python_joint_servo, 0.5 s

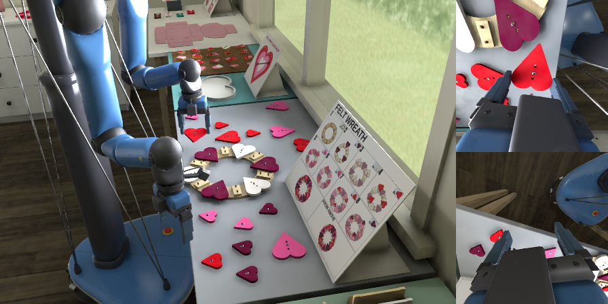R joints 43 -7 120 0 -114 92, 301 -419 67, 0 0 -100, -72 70 0, 90. L joints -35 -20 131 0 -111 -52, 261 91 66, 0 0 -100, -100 -6 0, 82. Torso joints 648. Base. Camera 551 -1211 795, -11 84 -53, 99 11 -4
right.servo_j([0.743, -0.115, 2.098, -0.002, -1.985, 1.600])
right.gripper.move(0.090)
left.servo_j([-0.605, -0.351, 2.294, -0.004, -1.940, -0.907])
left.gripper.move(0.082)
torso.move(0.648)
base.move(0.000, 0.000, 0.000)

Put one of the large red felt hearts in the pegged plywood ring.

left.servo_j([-0.866, -0.140, 2.115, 0.007, -1.976, 0.276])
